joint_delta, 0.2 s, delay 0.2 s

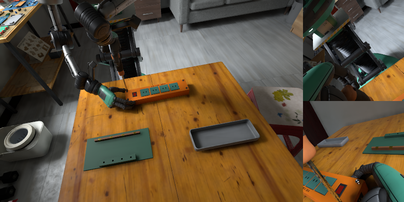R joints 15 13 -26 86 69 -42 3, 468 48 704, -20 81 -55, 97 24 0, 68, tips 15 6 124, 23 90 125, 6 89 125, -10 43 56, -22 42 51. L joints 101 18 -101 72 128 -103 -125, 444 46 898, -4 -3 -100, 100 1 -5, 24, tips 14 -27 124, 23 -65 125, 6 -67 126, -10 -43 56, -21 -38 54. Torso joints 218. Base. Camera 961 143 1237, -64 0 -77, 13 99 -10

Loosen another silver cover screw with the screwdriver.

R500502500506497498505485t503529497i500484500m500484498r500499500l501500500 L518499486504517503499485t503473491i498512496m499515494r500500499l501500500 T499 B500500500
